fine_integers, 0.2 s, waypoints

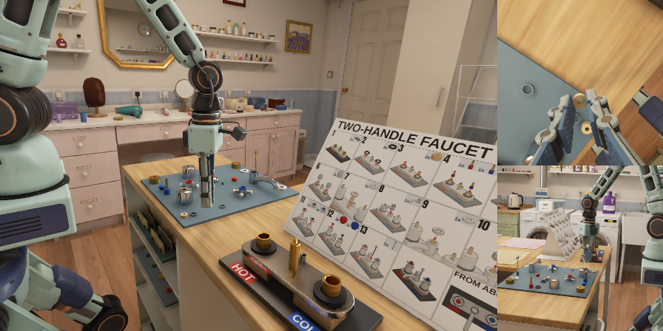R 376 -115 70, 1 0 -100, -64 -77 0, 17. Base. Camera 90 -685 362, 55 77 -31, 82 -57 3
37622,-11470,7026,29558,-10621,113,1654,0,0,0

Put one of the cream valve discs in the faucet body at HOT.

37792,-14024,8197,30089,-8936,82,701,3,-13,0
